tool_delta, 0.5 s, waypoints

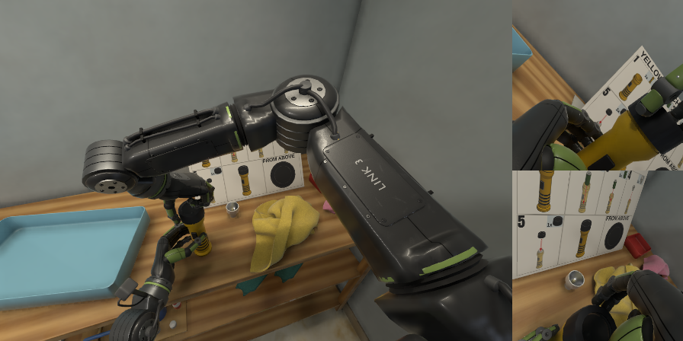R -157 377 328, 0 100 0, 66 0 75, 64, tips 15 7 124, 23 86 125, 7 87 126, -10 40 66, -22 39 60. L -158 460 323, 73 0 68, 68 0 -73, 34, tips 15 -25 124, 22 -74 125, 4 -74 125, -12 -74 122, -28 -71 109. Base. Head -22 38. Camera 554, 0 62 79, 100 0 0

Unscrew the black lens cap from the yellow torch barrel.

R500500500500500540486t500503500i501495500m500489500r500500500l500500498 L500500500500500500485t502461483i499521494m500513496r500506499l500501501 B500499500
